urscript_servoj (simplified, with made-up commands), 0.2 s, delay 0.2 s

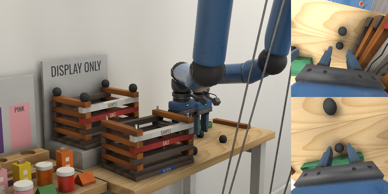R joints 3 5 77 0 -82 -3, 456 -234 830, 0 0 -100, 0 100 0, 46. L joints -39 10 78 0 -87 38, 403 -43 868, 0 0 -100, 1 100 0, 46. Torso joints 830. Base. Camera -595 1233 1323, 66 -72 -19, -74 -68 -1
right: servoj([0.0481, 0.0852, 1.3427, -0.0026, -1.4319, -0.0476])
right: rq_move(130)
left: servoj([-0.6760, 0.1667, 1.3610, 0.0010, -1.5221, 0.6706])
left: rq_move(131)
set_torso([0.830])
set_base([0.000, 0.000, 0.0000])

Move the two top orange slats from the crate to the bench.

right: servoj([-0.0992, 0.0133, 1.7046, -0.0030, -1.7200, 0.1222])
left: servoj([-0.6636, 0.1571, 1.6712, 0.0014, -1.8261, 0.6587])
set_base([0.000, 0.000, 0.0001])
